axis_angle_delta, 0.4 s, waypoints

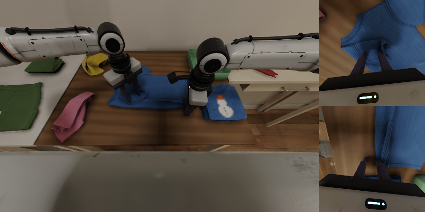R 375 -122 15, 3 -1 -100, 99 -12 3, 35. L 445 126 17, 1 -2 -100, 72 -70 2, 44. Base. Head 0 58. Camera 138 0 424, 53 0 -85, 0 -100 0

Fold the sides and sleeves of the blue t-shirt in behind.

right position: 0.5 -0.1 -0.3; rotation: 0.13 0.91 0.40 0.4; gripper: 3.6
left position: 0.4 -0.3 -0.2; rotation: -0.02 -0.68 0.73 0.5; gripper: 4.4
base: 0.0 0.0 0.0
